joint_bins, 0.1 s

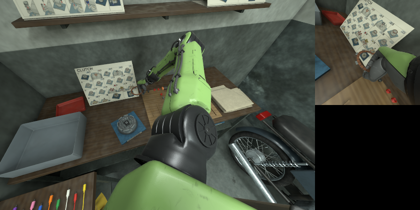R joints -53 101 82 5 118, 430 -557 117, 4 13 -99, 96 -27 0, 4, tips 15 33 124, 16 58 126, 6 45 63, -10 43 56. Torso joints 812. Base. Head -66 52. Camera 80 -69 710, 25 -56 -79, -91 -41 0

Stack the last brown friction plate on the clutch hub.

129 127 129 133 120 0 128 128 128 128 128 128 128 128 128 128 128 128 128 128 128 128 128 128
